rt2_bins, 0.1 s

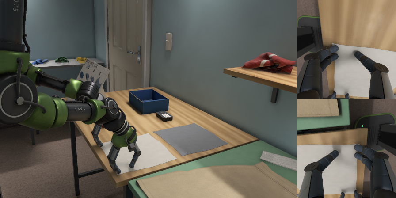R 342 -104 19, 0 0 -100, -100 1 0, 39, tips 0 -29 145, 12 27 147, -12 27 147. L 351 108 18, 0 0 -100, 100 -2 0, 40, tips 0 29 146, 12 -28 147, -12 -28 147. Base. Camera 22 -824 537, 47 82 -32, 87 -49 3

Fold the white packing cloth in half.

0 128 128 127 129 131 128 176 128 128 128 128 128 128 128 128 128 128 128 127 128 131 128 174 128 128 128 128 128 128 128 128 128 128 128 128
